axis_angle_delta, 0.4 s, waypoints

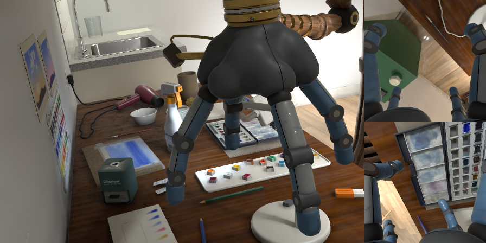R 351 -135 78, 2 4 -100, 50 -87 -3, 113, tips 0 -73 179, 146 0 158, 0 60 179, -143 0 160. L 680 661 288, 0 0 -100, 0 -100 0, 195, tips 0 110 179, 110 0 179, 0 -110 179, -110 0 179. Base. Camera 848 1082 526, -17 -93 -34, -97 22 -12

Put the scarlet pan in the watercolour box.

right position: 2.5 6.2 -0.5; rotation: -0.06 0.03 -1.00 7.8; gripper: 7.9; thumb: 0.0 1.8 0.0; index: 0.0 0.0 0.0; middle: 0.0 -1.9 0.0; ring: -0.3 0.0 -0.3
left position: 0.0 0.0 0.0
base: 0.0 0.0 0.0
